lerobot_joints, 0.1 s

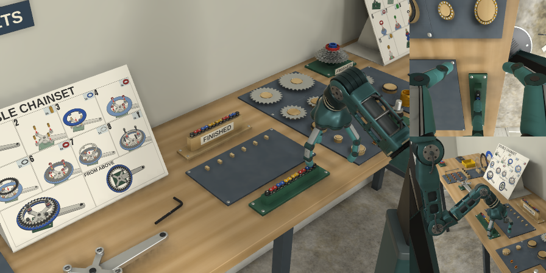R joints -46 -10 131 -20 -86 -153, 299 175 50, 0 1 -100, -97 -24 0, 106, tips 0 -61 153, 53 31 153, -53 30 152. Torso joints 749. Base. Camera -808 364 843, 82 9 -56, 9 -100 -3
{"j1.pos": -45.9, "j2.pos": -10.0, "j3.pos": 131.1, "j4.pos": -19.6, "j5.pos": -85.6, "j6.pos": -152.7, "grip.pos": 71, "thumb_x.pos": 0.0, "thumb_y.pos": -61.0, "thumb_z.pos": 152.8, "index_x.pos": 53.0, "index_y.pos": 30.6, "index_z.pos": 152.6, "middle_x.pos": -52.8, "middle_y.pos": 30.5, "middle_z.pos": 151.8, "t1.pos": 749.0, "forward.pos": 0.0, "left.pos": 0.0, "turn_left.pos": 0.0}

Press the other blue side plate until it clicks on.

{"j1.pos": -46.4, "j2.pos": -10.6, "j3.pos": 128.1, "j4.pos": -20.4, "j5.pos": -82.8, "j6.pos": -151.3, "grip.pos": 72, "thumb_x.pos": 0.0, "thumb_y.pos": -61.2, "thumb_z.pos": 152.8, "index_x.pos": 53.3, "index_y.pos": 30.8, "index_z.pos": 152.6, "middle_x.pos": -53.2, "middle_y.pos": 30.7, "middle_z.pos": 152.4, "t1.pos": 748.5, "forward.pos": 0.0, "left.pos": 0.0, "turn_left.pos": 0.0}
